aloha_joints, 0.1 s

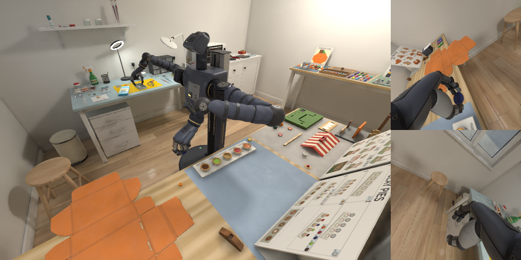R joints 105 118 -75 127 83 -85 29, 311 -519 170, 0 0 -100, 93 -37 0, 39, tips 15 20 125, 23 74 126, 6 74 126, -10 40 66, -21 39 60. L joints 82 88 -69 127 74 -72 41, 451 360 120, 0 0 -100, -100 0 0, 26, tips 13 -24 124, 24 -64 126, 6 -66 125, -10 -41 60, -22 -40 55. Torso joints 553. Base. Camera 731 848 621, -48 -66 -57, -80 60 -3
[1.423, 1.543, -1.197, 2.222, 1.289, -1.255, 0.724, 0.27, 0.013, -0.024, 0.124, 0.024, -0.064, 0.126, 0.006, -0.066, 0.125, -0.010, -0.041, 0.060, -0.022, -0.040, 0.055, 1.841, 2.060, -1.314, 2.212, 1.447, -1.484, 0.502, 0.41, 0.015, 0.020, 0.125, 0.023, 0.074, 0.126, 0.006, 0.074, 0.126, -0.010, 0.040, 0.066, -0.021, 0.039, 0.060, 0.553, 0.000, 0.000, 0.000]

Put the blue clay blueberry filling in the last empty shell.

[1.423, 1.543, -1.197, 2.222, 1.289, -1.254, 0.724, 0.11, 0.015, -0.030, 0.123, 0.024, -0.061, 0.125, 0.006, -0.064, 0.124, -0.010, -0.041, 0.060, -0.021, -0.040, 0.055, 1.841, 2.060, -1.313, 2.213, 1.447, -1.484, 0.503, 0.41, 0.015, 0.019, 0.125, 0.023, 0.074, 0.126, 0.006, 0.074, 0.126, -0.010, 0.040, 0.066, -0.021, 0.039, 0.059, 0.553, 0.063, 0.001, 0.039]
